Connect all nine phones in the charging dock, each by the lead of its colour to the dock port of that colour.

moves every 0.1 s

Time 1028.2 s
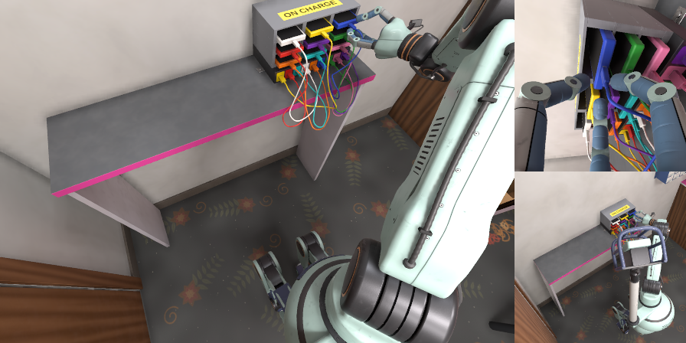C562 R570599419440516579482593467027t500479647i518511647m482511647e570533317 E475562

R512493474i500499500
R512492473
R512491473
R513490472
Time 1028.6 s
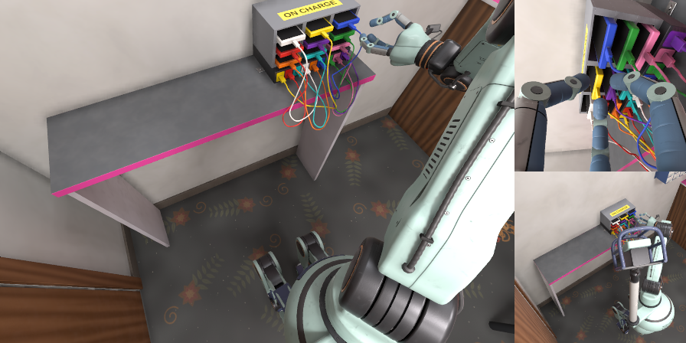C562 R576595407441516579482593467027t500479647i518510647m482511647e571528310 E475562

R513488472
R513487472
R512488474
R507493485
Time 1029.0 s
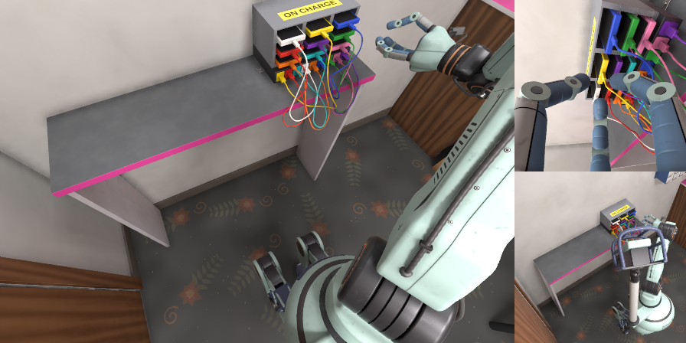C562 R581590396441517579482593467026t500479647i518510647m482511647e571522303 E475562

R502498496
hold
R500500500
R501499499t500494500i505503500m495503500
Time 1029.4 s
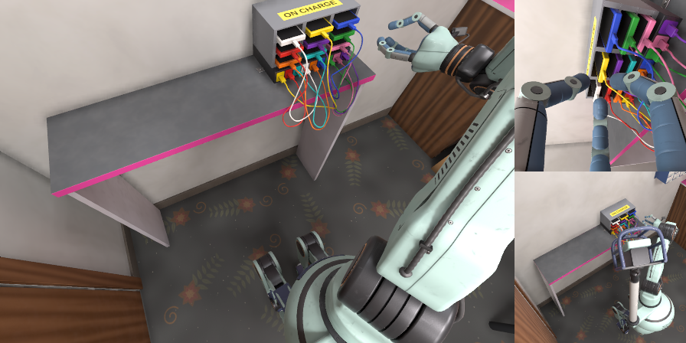C562 R581590395440517578482592467027t500478647i518510647m482511647e571522302 E475562

R508495496500500501500t500482500i515509500m485509500
R515491492t500472500i525515500m475514500
R517489489t500466500i531518500m469518500
R517488489t500464499i533519499m467519499
